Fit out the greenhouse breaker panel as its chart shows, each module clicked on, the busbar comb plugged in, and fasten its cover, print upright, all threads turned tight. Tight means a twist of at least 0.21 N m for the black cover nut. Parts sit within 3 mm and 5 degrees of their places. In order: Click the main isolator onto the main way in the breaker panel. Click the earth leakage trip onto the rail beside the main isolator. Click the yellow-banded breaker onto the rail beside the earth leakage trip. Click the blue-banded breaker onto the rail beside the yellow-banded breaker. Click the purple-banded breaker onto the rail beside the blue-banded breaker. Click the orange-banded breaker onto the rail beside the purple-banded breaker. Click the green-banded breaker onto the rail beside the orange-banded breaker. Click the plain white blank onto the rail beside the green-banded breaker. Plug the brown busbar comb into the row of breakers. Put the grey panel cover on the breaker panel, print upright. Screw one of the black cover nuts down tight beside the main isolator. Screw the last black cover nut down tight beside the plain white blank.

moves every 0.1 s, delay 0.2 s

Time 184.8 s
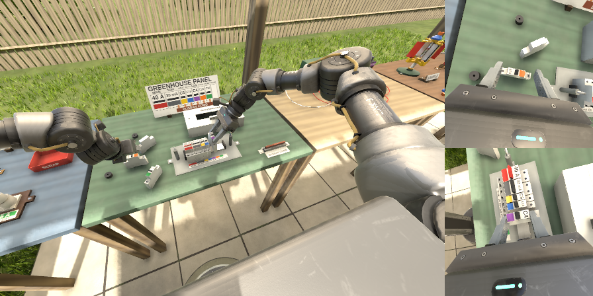C548 R493624378441578479467501594044e579543352 L411619357483578560596499528066e378532285 E480549

hold
R500499500500499500500
hold
hold
hold
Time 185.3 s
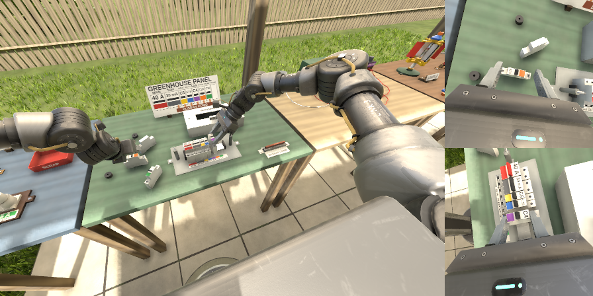C548 R493624378441578479467500594044e578543352 L411619357483578560596499528066e378532285 E480549

hold
R497501498
R494503497
R494505497
R496505498
R498505498
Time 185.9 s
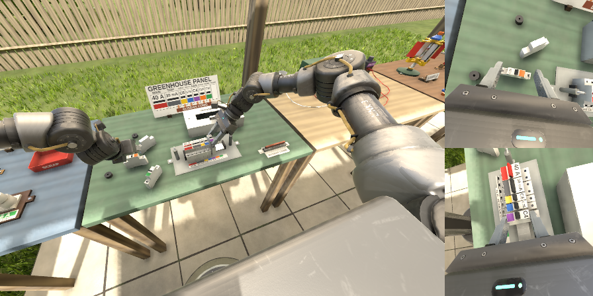C548 R491625377441578479466500594044e577544352 L411619357483578560596499528066e378532285 E480549

R499506499
R500508500
R501509500
R502512500
R502516500
